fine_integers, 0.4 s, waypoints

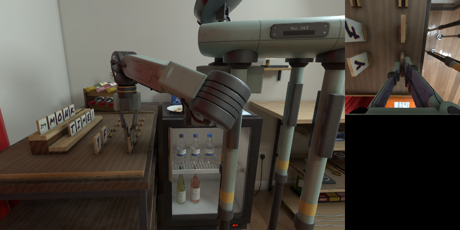R 447 146 954, 0 0 -100, -96 -29 0, 8. Base. Camera 143 730 1200, 24 -94 -26, -97 -25 0
44661,14628,95441,25238,-18691,27,758,0,0,0

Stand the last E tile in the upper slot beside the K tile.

45237,14229,98165,25227,-18681,1,11,-20,-9,-1
